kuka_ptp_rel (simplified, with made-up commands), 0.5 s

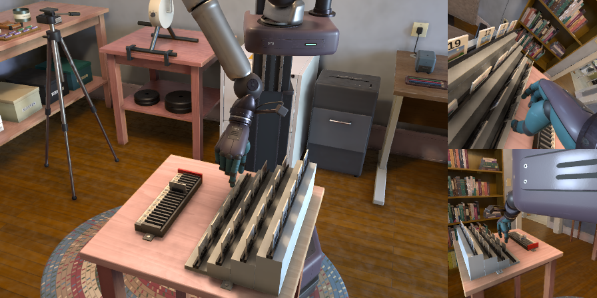R joints 56 77 37 115 21 -44 -57, 475 -126 88, 0 0 -100, 94 -33 0, 34, tips 15 13 124, 15 81 126, 6 44 74, -10 40 66, -22 39 59. Torso joints 877. Base. Camera 1408 -150 720, -86 -1 -51, -2 100 2

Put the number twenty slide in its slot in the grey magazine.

PTP_REL {A1 0.09, A2 4.60, A3 -0.85, A4 -2.75, A5 -2.93, A6 -0.95, A7 0.01}
GRIP(32.9)
SET_thumb({thumb_x -0.1, thumb_y 2.6, thumb_z 0.0})
SET_index({index_x -0.1, index_y -1.9, index_z 0.0})
